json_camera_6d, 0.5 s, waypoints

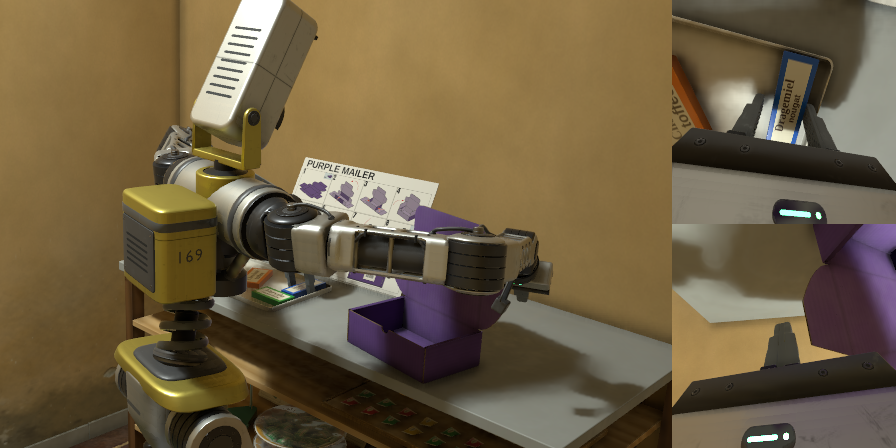R 361 137 1721, 22 46 86, -94 -14 32, 0. L -85 151 2169, 13 88 45, 76 21 -62, 52. Base. Camera 768, 5 -96 -28
{"right": {"position": [0.361, 0.137, 1.721], "rotation": [-0.265, 0.875, -0.406, -0.939, -0.138, 0.315], "gripper": 0.000}, "left": {"position": [-0.085, 0.151, 2.169], "rotation": [0.641, -0.422, 0.641, 0.757, 0.211, -0.618], "gripper": 0.052}, "base": [0.000, 0.000, 0.000]}

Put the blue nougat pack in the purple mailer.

{"right": {"position": [0.360, 0.137, 1.721], "rotation": [-0.264, 0.875, -0.406, -0.939, -0.138, 0.315], "gripper": 0.000}, "left": {"position": [-0.085, 0.151, 2.169], "rotation": [0.641, -0.423, 0.641, 0.757, 0.210, -0.618], "gripper": 0.028}, "base": [0.000, 0.000, 0.000]}
